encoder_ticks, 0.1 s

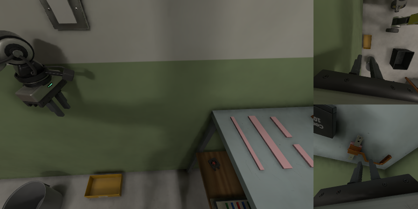R joints 44 87 -64 61 -95 47 27, 374 -734 894, 29 -34 -89, 75 66 0, 20. L joints 81 66 -80 107 -93 93 -57, 420 309 978, 1 -1 -100, -99 15 -1, 24. Torso joints 435. Base. Camera 120 -2 1309, 69 -2 -72, -3 -100 0
2546,3036,1318,2741,972,2580,2359,20,2970,2796,1143,3270,993,3101,1395,24,435,0,0,2048

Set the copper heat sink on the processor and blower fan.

2535,3043,1311,2748,978,2550,2353,20,2970,2796,1143,3270,992,3101,1395,24,435,0,0,2048
